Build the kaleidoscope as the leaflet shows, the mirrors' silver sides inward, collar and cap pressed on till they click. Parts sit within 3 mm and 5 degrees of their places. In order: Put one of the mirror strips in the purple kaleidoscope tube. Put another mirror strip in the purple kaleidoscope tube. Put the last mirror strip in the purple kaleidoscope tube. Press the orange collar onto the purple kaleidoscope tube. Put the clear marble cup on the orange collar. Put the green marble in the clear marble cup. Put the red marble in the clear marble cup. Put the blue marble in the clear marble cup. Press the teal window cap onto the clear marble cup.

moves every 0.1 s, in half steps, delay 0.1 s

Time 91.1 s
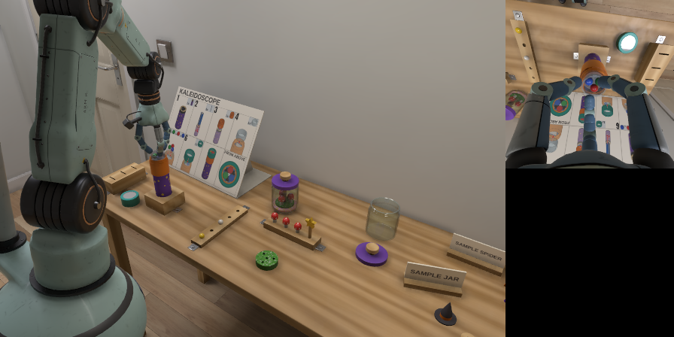C531 R421636510500600500453500588029t500477646i520511647m480511647e414525440

R458488505500494500500i519511500
R428528511500492500500
R416558516500490500500
R413574516500488500500
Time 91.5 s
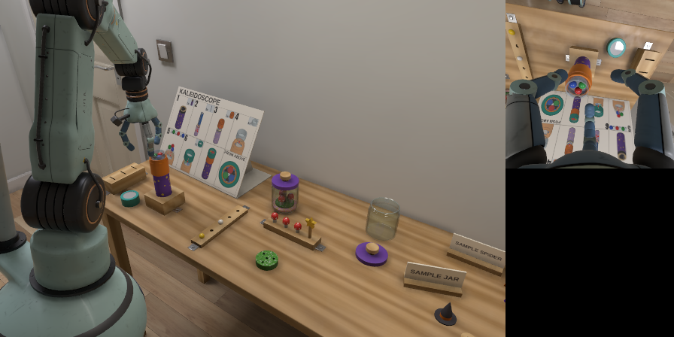C531 R411636512500600500449500586074t500454646i539522647m461522647e412524440

R421582513500486500500m499501500
R430590509500486503500
R448592507500490503500
R465592503501492501500
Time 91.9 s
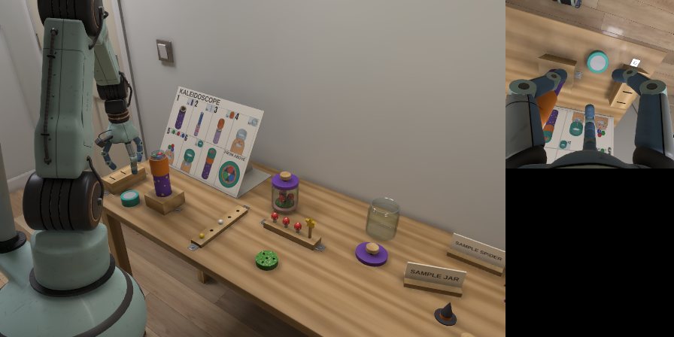C531 R394655515500600500441500581076t500454646i540523647m460523647e407530453

R482572502501494501500
R494548500
R500524500
hold
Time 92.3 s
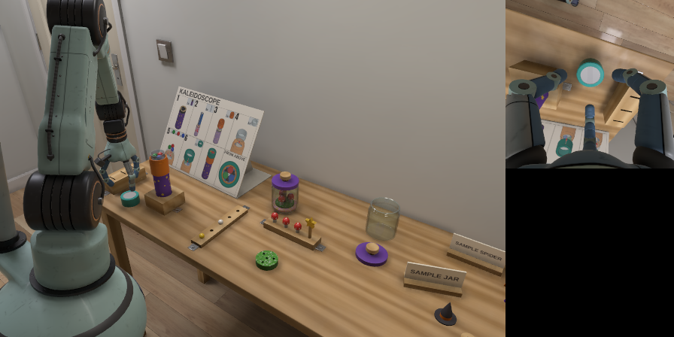C531 R391668516500600500438500578076t500454646i540523647m460523647e404537464

hold
hold
R500500500
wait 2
R500520503500492500500
R500540508500484500500
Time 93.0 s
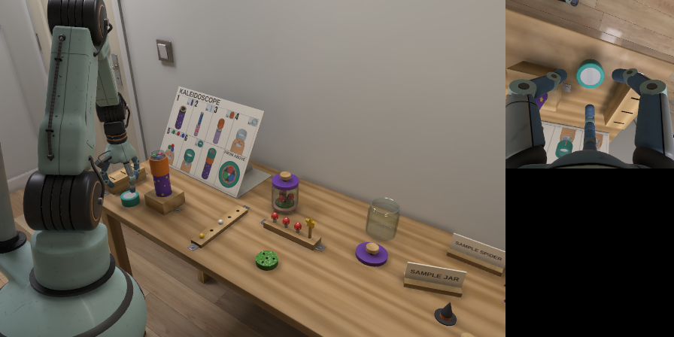C531 R391669516500600500438500579076t500454646i540523647m460523647e404538464

R500548508500486500500
R500548503
R500542500500498500500
R500532500
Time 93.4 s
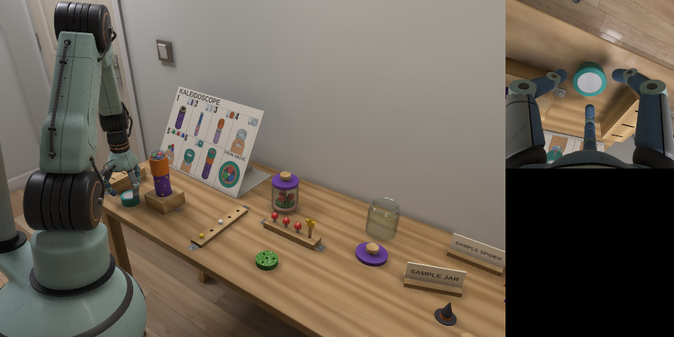C531 R391678517500600500432500573076t500454646i540523647m460523647e403543471

R500518500
hold
hold
hold
hold
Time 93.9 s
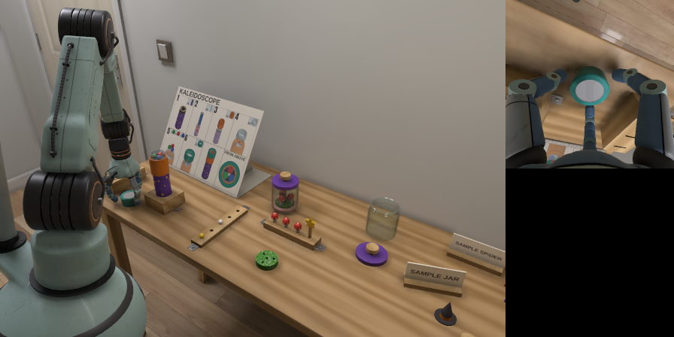C531 R391683517500600500431500573076t500454646i540523647m460523647e403546474

Rt500505500i496498500m504497500
hold
Rt500505500i496497500m504497500
Rt500505500i496497500m505497500
Rt500505500i496497500m505498500
